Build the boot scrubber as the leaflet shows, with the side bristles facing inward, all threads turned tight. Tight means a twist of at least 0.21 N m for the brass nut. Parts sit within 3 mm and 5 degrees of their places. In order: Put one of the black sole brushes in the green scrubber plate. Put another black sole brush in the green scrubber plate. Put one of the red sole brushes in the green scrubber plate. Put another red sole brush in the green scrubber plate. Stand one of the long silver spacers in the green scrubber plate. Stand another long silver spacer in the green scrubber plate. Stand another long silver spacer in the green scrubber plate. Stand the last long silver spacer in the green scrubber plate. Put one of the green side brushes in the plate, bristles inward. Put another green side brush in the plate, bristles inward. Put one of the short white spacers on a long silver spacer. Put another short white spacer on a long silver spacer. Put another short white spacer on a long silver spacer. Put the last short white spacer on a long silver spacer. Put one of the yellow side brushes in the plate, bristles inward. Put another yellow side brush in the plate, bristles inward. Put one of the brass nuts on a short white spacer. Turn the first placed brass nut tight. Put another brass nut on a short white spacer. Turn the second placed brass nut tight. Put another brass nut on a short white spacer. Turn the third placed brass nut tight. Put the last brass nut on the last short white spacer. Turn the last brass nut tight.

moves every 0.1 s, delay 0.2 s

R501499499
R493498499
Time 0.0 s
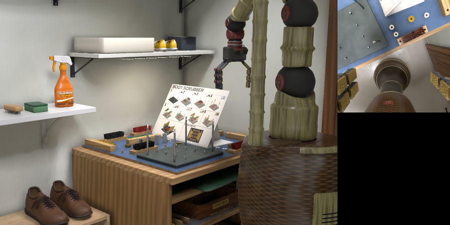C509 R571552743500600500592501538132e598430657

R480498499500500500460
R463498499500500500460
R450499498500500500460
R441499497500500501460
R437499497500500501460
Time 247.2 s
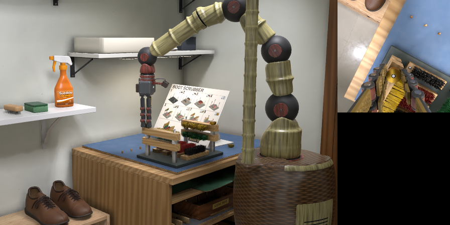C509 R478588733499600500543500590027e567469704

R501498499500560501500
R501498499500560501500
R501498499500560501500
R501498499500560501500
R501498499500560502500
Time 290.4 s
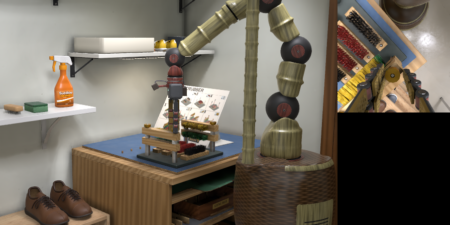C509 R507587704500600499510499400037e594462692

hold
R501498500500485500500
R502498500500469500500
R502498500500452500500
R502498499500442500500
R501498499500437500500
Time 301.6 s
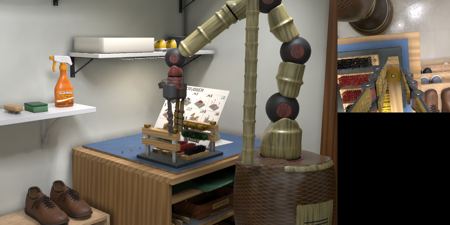C509 R506588705500600500409500458028e594462692

R502498499500560501500
R502498499500560501500
R502498499500560501500
R502498499500560500500
R502498499500560501500
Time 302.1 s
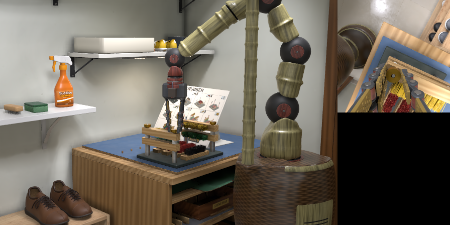C509 R506588705500600500418500557028e594462692

R502498499500560501500
R502498498500560501500
R502498498500560501500
R502498498500560501500
R502498498500560501500
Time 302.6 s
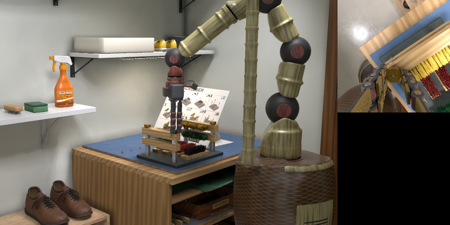C509 R506588705500600500497500600028e594462692

R502498498500560500500
R502498498500560500500
R501498498499560501500
R501498498500560501500
R501498498500561501500
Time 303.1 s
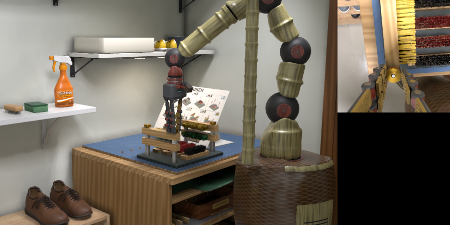C509 R507588705501600501585499553028e594462692

R501498498500561501500
R501498498499560501500
R501498498500560501500
R501498499500560501500
R501498499500560501500
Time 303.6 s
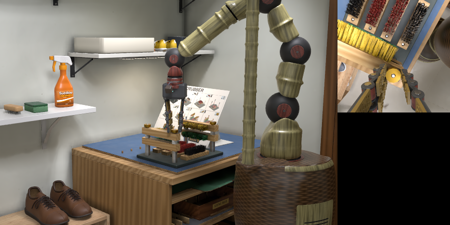C509 R507588705501600500583499444028e594462692

R501498499500558501510
R501498499500545501500
R501498499500530501500
R501498499500515501500
hold
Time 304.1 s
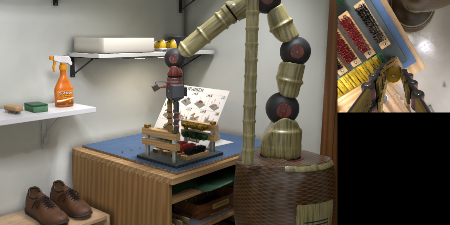C509 R507588704501600499517499401028e594462692

hold
hold
hold
hold
R502498499501486500500
R502498499501472500500
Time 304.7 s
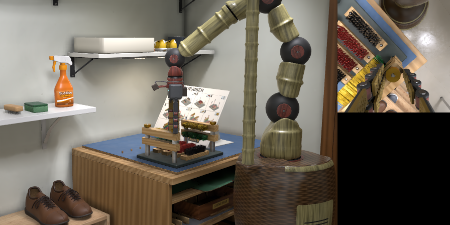C509 R506588704500600499509499400038e594462693

R502498499500457500500
R501499500500449500500
R501499500500444499500
R502499500500443499500
R502498500500442500500
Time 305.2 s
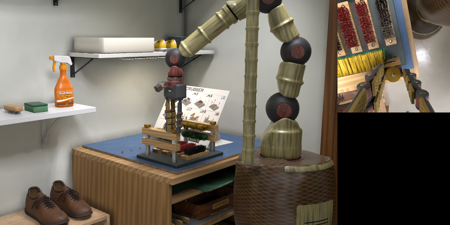C509 R507588704500600500572500431038e594462692

R502498500500442500500
R501498499500442500500
R501498499500443499500
R501499500500443499500
R501499500500443500500
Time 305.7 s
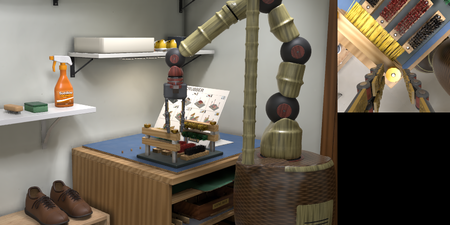C509 R507588704500600500597500524038e594462692

R501499500500443500500
R502498500500443500500
R502498499500442499500
R501498499500442499500
R501499499500443500500
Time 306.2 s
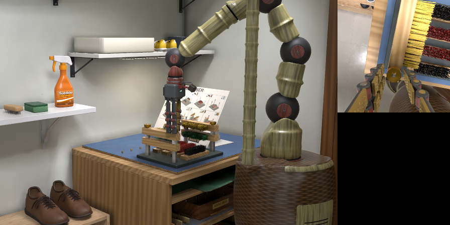C509 R507588705500600500532500595038e594462692

R501499500500445500481
R502498500500457500500
R501498500500472500500
R501498499500486500500
hold
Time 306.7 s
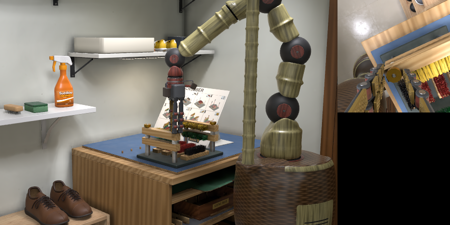C509 R506588705500600500454500589033e594462692

hold
hold
hold
hold
R502499499500513500500
R502499499500527500500
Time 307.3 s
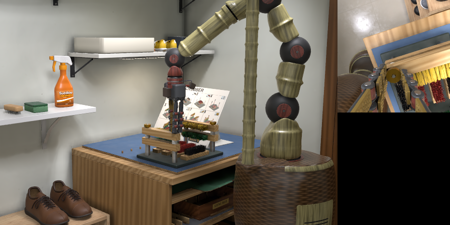C509 R506588705500600500450500586027e594462692

R502499499500542500500
R502499499500550501500
R502499499500555501500
R502499499500556500500
R502499499500556500500
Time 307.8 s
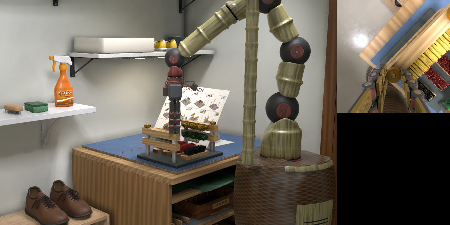C509 R506588705500600500516500599027e594462692

R503499498500555500500
R502499498500550500500
R502499498500543500500
R502499498500536501500
R502499498500531501500
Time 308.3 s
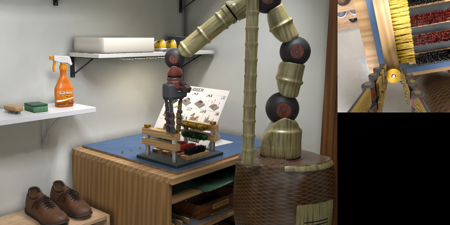C509 R506588705500600500586499551027e594462692

R502499498500529501500
R502499498499528500500
R502499498499528500500
R502499498499528501500
R502499497500528501500
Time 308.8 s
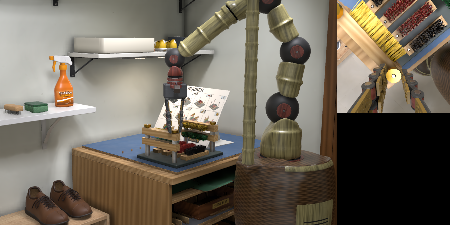C509 R507588705500600500600500503027e594462692

R501499497500528500500
R501499497500529500500
R501499498499529501500
R501499498499529501500
R501499498499527501500
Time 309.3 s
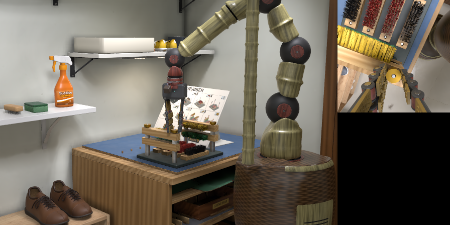C509 R507588705500600500588500452028e594462692

R501498498500522500500
R501498499500515500500
R501498499500511500500
R501498499500510501500
R502498499500510501500
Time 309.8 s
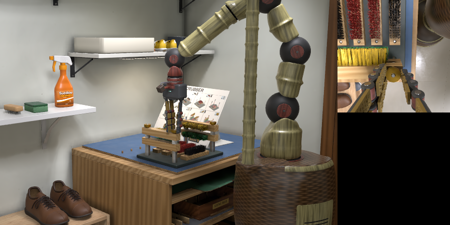C509 R506588704501600500570500429028e594462692

R502498499500511500500
R502498499500517500500
R502499499500524500500
R502499500500527500500
R503499500500528500510
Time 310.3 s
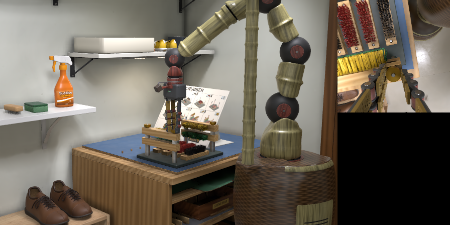C509 R506588704500600500552500414028e594462692

R503499499500528500500
R502498500500500500500
hold
hold
R501499499
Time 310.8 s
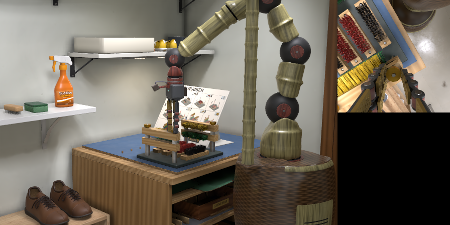C509 R506588705500600500535500406037e594462692

hold
hold
hold
hold
R501498500500491500500
R501498500500477500500
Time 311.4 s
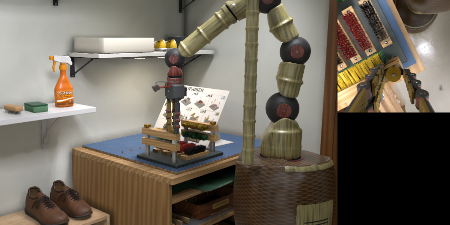C509 R506588704500600500535500406038e594462693

R501498499500469500500
R502499499500471500481
R502499499500480500500
hold
R501498500
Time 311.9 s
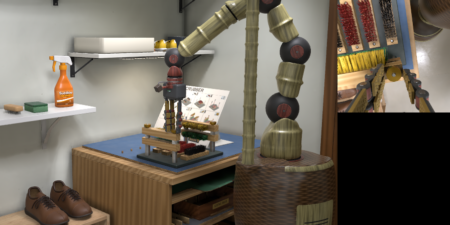C509 R506588704500600500570500428038e593462693

R501498500500500500500
hold
hold
hold
hold
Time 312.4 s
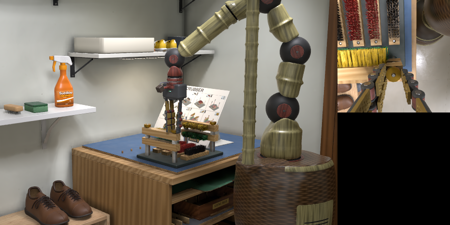C509 R506588704500600500571500430028e593462693

hold
R501498500500508501500
R501498500500517501500
R500498500500523501500
R500498499501522500500
R500498500501515500500
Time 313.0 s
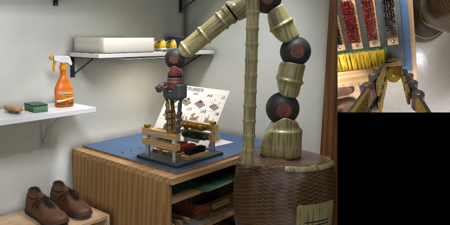C509 R507588705500600499561500420028e593462693

hold
R501498500
hold
hold
R501498500500500501510
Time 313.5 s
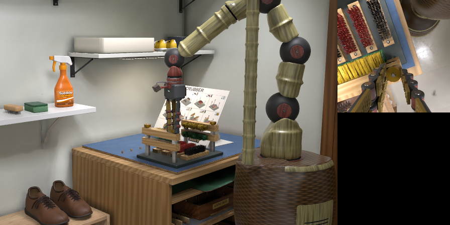C509 R506588704501600500546500411027e593462693

hold
hold
hold
hold
hold
hold
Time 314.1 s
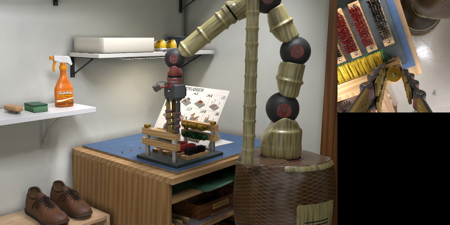C509 R506588705500600500546500411037e594462693

hold
hold
R501499499500500500482
hold
hold
R502498500
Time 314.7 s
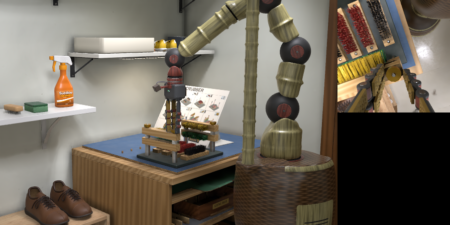C509 R506588704500600500546500411036e593462693

hold
hold
hold
hold
hold
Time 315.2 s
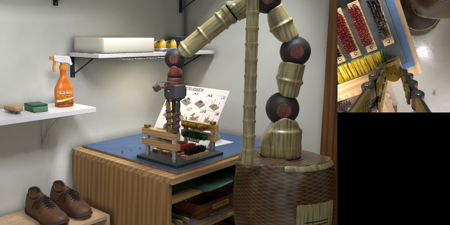C509 R506588704500600500546500411028e594462693

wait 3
R501498500500506500500
R501498500500511500500
R501498500501510500500
hold
hold
R502498500500500501490
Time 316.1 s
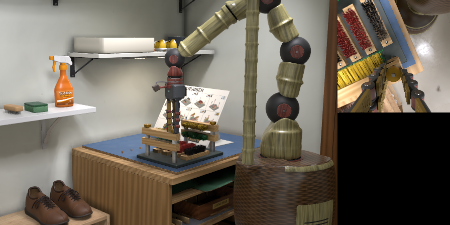C509 R506588704500600500537500407027e593462693

hold
hold
hold
hold
hold
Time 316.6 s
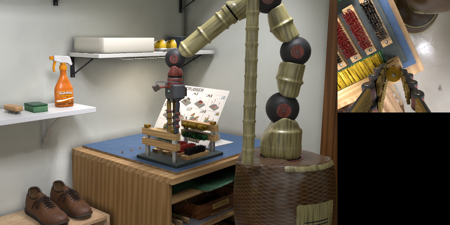C509 R506588704499600500537500407027e594462693

R501498500500504500500
R501498500500507500500
R502498500501506500500
R502498500501503500500
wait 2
R502498500500505500500
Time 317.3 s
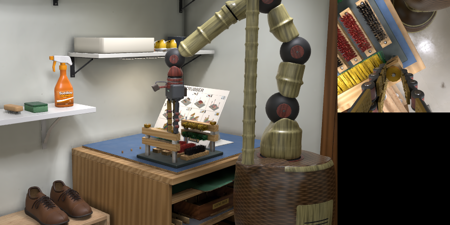C509 R506588704500600500530500405027e594462692

R502498500500508500500
hold
hold
hold
R502498499500502500510
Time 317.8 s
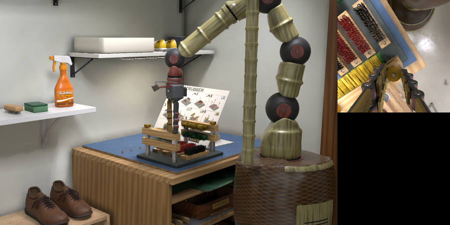C509 R506588705500600500525500403027e594462693

hold
hold
hold
hold
hold
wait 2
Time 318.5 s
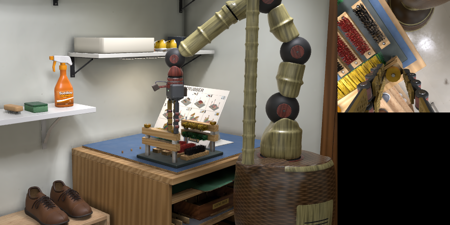C509 R506588704500600500523500403037e594462693

hold
hold
R502486502501499500500
R503475508501498501500
R507468523503494504500
R512470538505489506500
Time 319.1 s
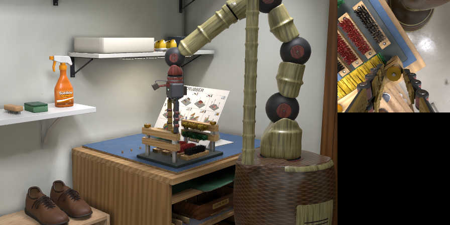C509 R506584706499600500524501403037e596461692

R515473549507486506500
R515476553508485506500
R514478554509485505500
R514478554510484504504
R515479555510484504500
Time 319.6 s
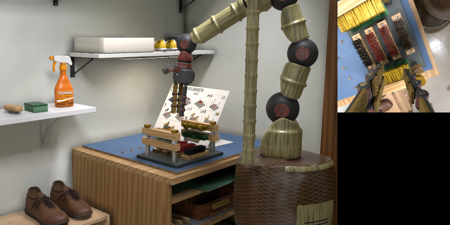C509 R513571729488599509545514412037e611459690

R516479556510484503500
R517481556510484502500
R516482556510484501500
R516484557510485501500
R516485557509485500500
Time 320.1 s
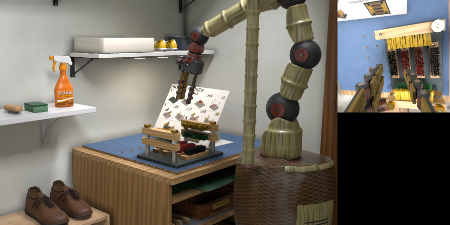C509 R520562757478596519566529431041e616459688

R517486557509485500500
R518487558509485499500
R519488558509485499500
R519489558508485499500
R519489558508486499500
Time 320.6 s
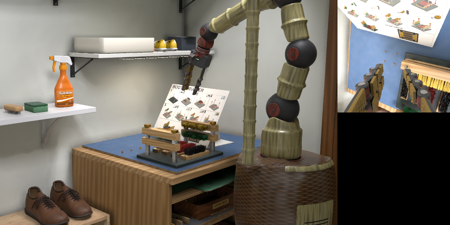C509 R528555786472592526581537455041e611459691

R519489558508486499500
R518489558507486499500
R518490558507487499500
R517492559507487499500
R517494559507487499500
